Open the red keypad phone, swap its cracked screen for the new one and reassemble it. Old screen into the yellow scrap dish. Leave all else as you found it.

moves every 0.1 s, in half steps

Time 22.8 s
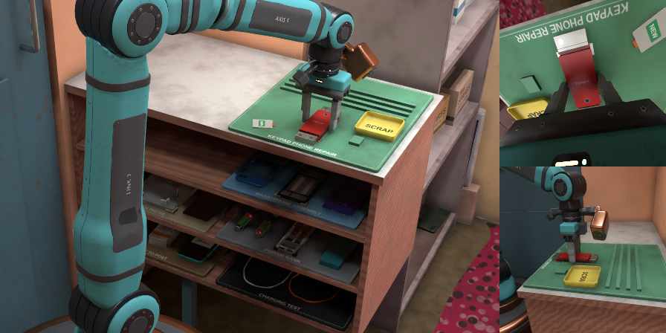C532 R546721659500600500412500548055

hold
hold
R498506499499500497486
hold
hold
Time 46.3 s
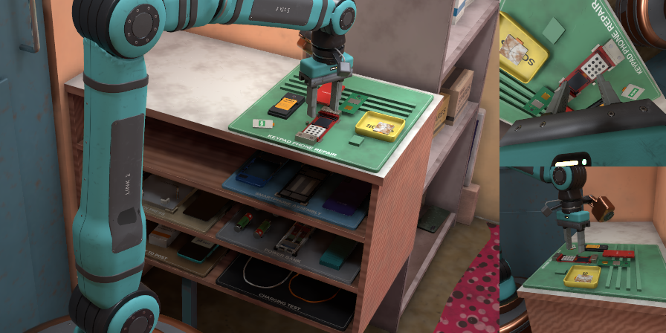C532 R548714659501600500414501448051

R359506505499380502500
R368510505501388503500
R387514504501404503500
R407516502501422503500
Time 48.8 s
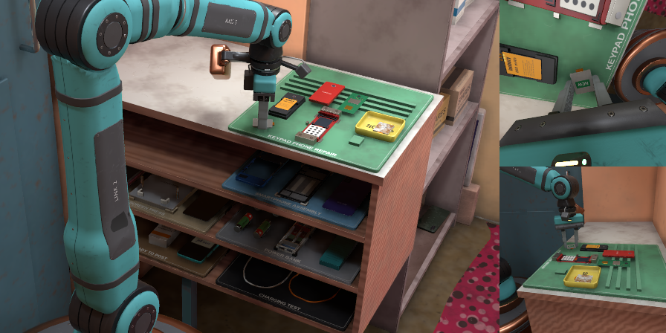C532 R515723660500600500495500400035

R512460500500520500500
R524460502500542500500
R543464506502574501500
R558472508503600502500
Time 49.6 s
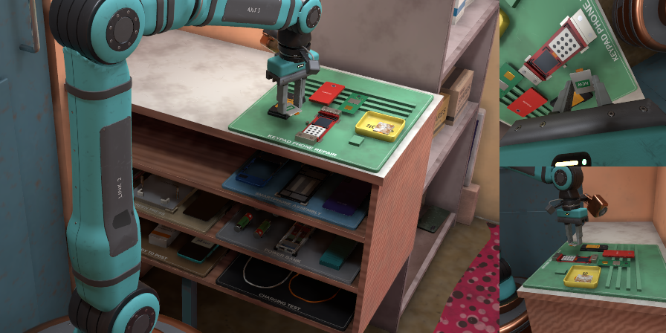C532 R531714663500600503416502446035

R581502507505636496500
R578504508505634496500
R572510507503622495500
R563514506503606495500
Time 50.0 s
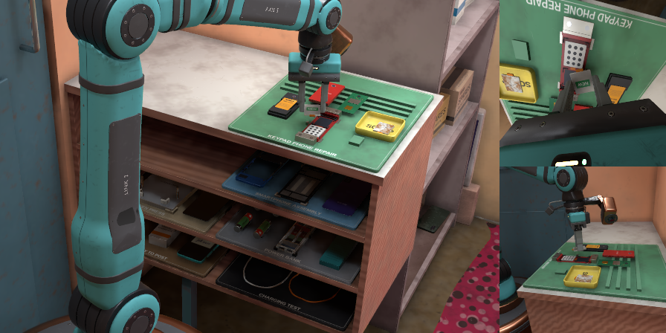C532 R544715664504600503401504515035

R550520505500584496500
R536524502500562496500
R521522500500538496500
R509518500
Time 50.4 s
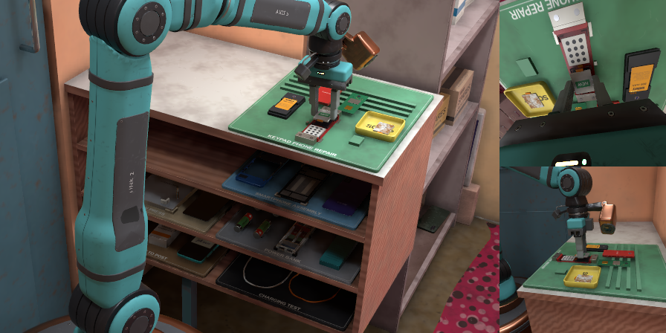C532 R550719664507600501412505547035

hold
hold
R498500499
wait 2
R498504499
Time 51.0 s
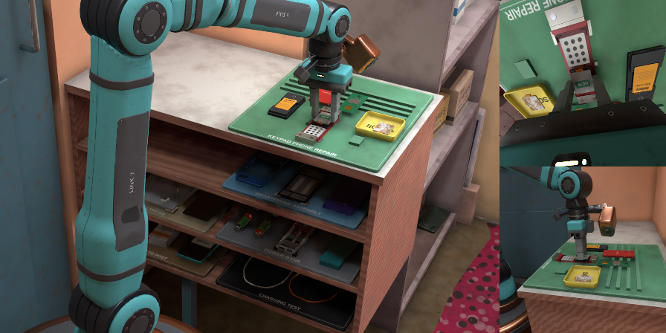C532 R550720664507600501413506548035

R497508498
R495508497
R490504497499500502500
R492504498500500509500
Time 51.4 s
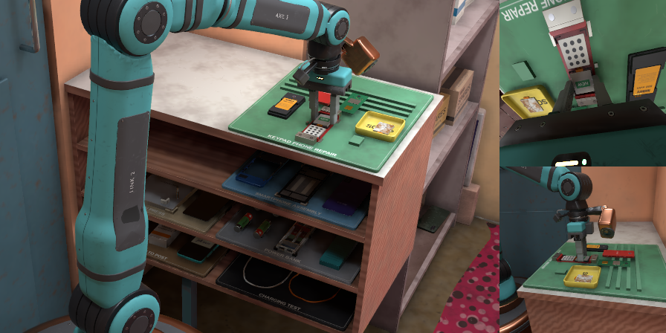C532 R550722664507600501413506548035

R497504498498500515500
R498504499498500515500
R498502499
hold
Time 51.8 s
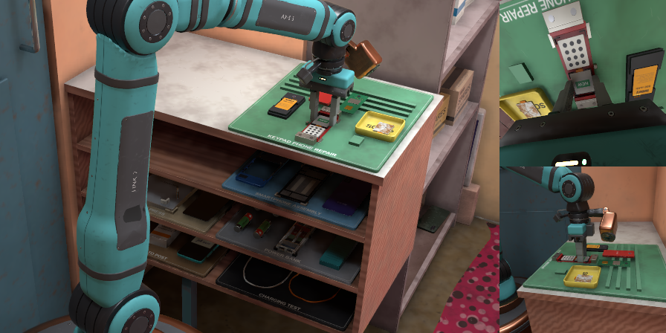C532 R549723664500600500412500548035

hold
hold
R498498499500500500508
R498496499
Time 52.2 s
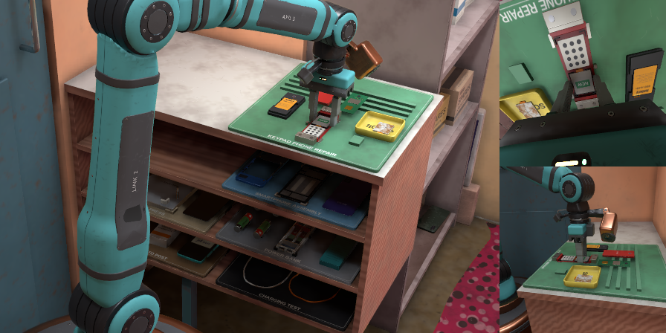C532 R549723664500600500412500548043

R498486499
R500472500500500500512
R512466511
R528466528
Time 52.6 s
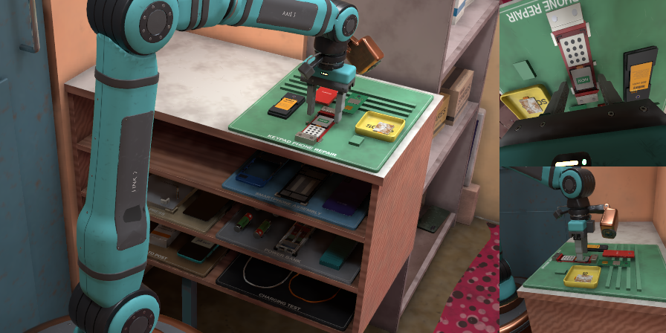C532 R550719665500600500412500548055

R550474549
R566482565
R570490567
R564496562
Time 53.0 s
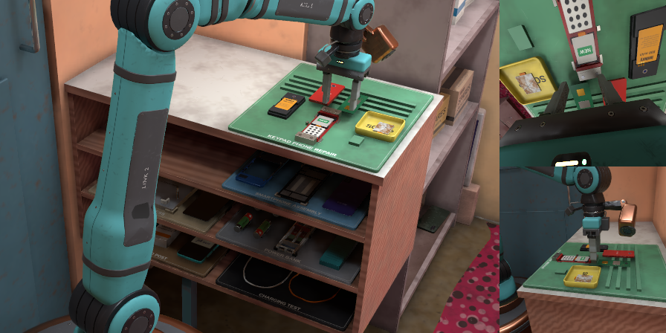C532 R560717675499600500412499548055

R547502547
R532504532501500498500
R517504519
hold
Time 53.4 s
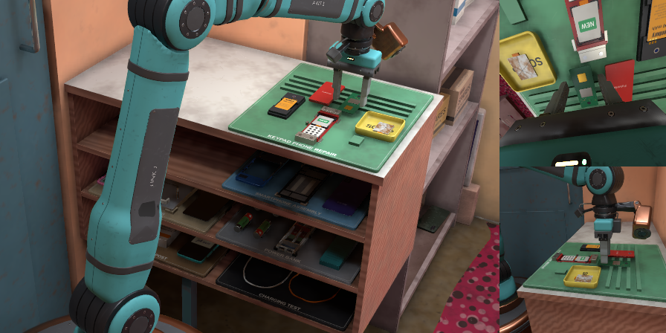C532 R566718680500600500412500548055

R501498503
hold
hold
R498508499500498500494
R499518502500498500493
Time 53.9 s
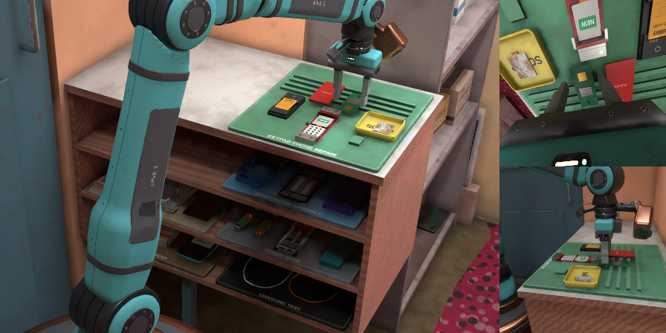C532 R566718680500600500412500548049

R499522502
R499520502
R498512499
hold
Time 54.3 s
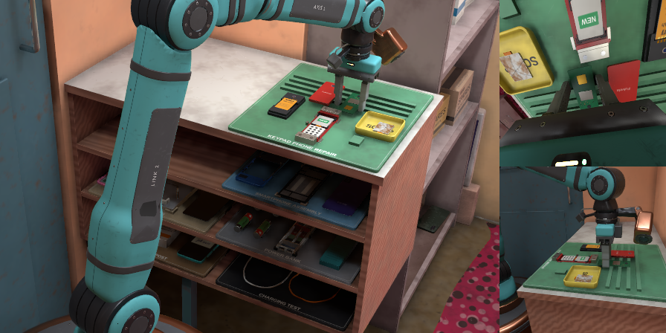C532 R566721680500600500412500547048

hold
R498498499500500500497
hold
R498496499500500500494
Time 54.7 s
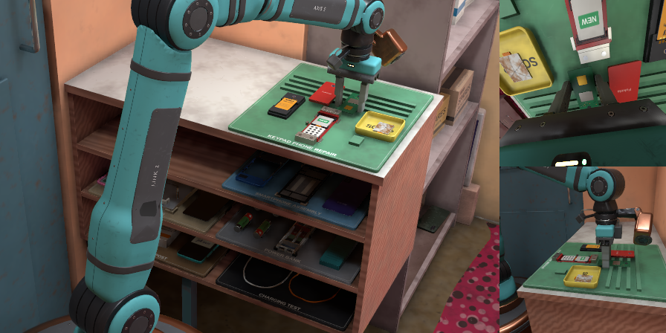C532 R566722680500600500412500547045

hold
hold
R498488499
R497478498
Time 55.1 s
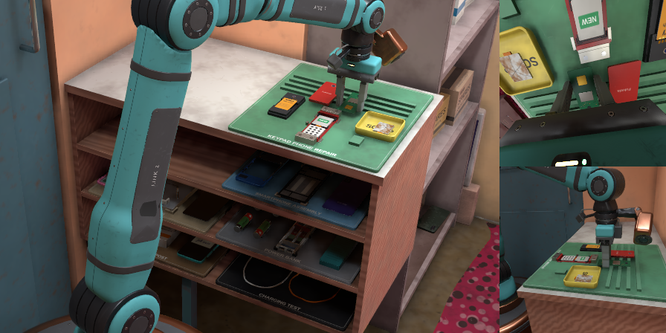C532 R566721680500600500412500547041

R486470488
R476468473
R455472449501500503500
R439476429
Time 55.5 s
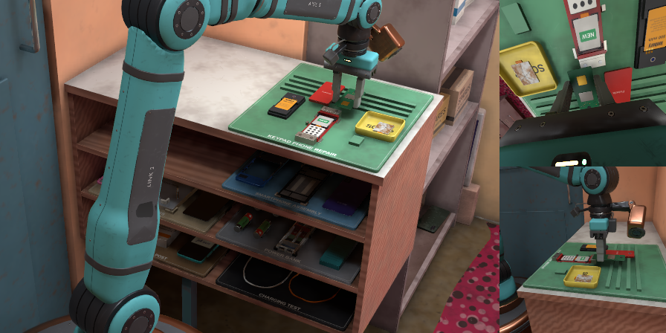C532 R562717676499600500412499547041

R424484411501502505500
R418490402500502507500
R420500406
R428506417499500506500
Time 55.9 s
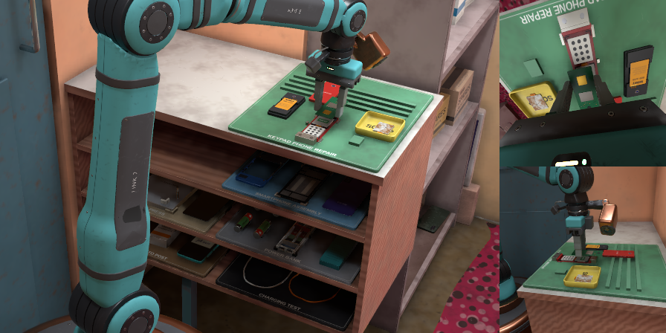C532 R550716661496600501412496548041

R443512435500500504500
R457516450
R474518469
R487518483
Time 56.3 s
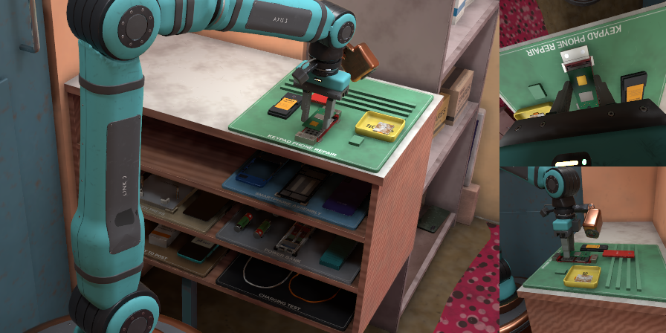C532 R543719654494600501413495548041

R494512494
hold
hold
hold
R498504499
